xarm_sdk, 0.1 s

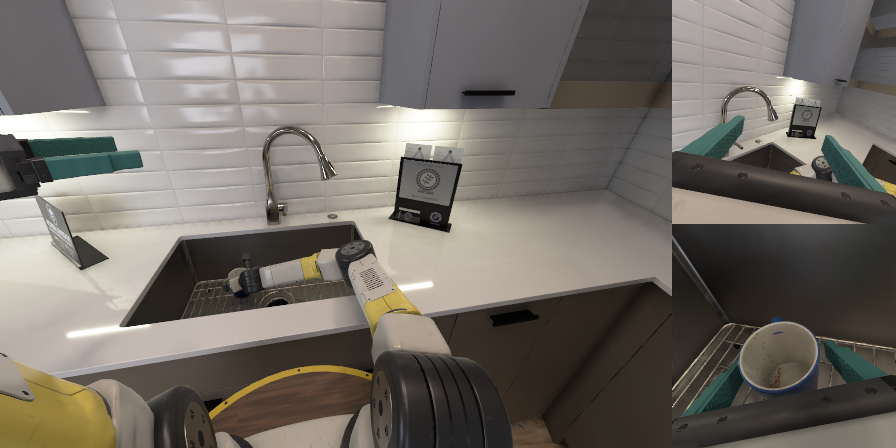R 795 219 738, 72 38 -58, 47 -88 0, 110. L 417 248 1338, 65 -76 -7, -76 -65 -6, 110. Camera -47 -16 1429, 86 -17 -48, -19 -98 0
right.set_servo_cartesian([795.3, 218.8, 738.3, 179.7, -54.4, 28.2])
right.set_gripper_position(850)
left.set_servo_cartesian([417.1, 248.2, 1338.3, -141.5, -84.9, -87.9])
left.set_gripper_position(850)

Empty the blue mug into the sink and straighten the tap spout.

right.set_servo_cartesian([795.1, 218.7, 737.8, 179.6, -54.4, 28.3])
left.set_servo_cartesian([417.2, 248.4, 1338.3, -141.1, -84.8, -88.3])
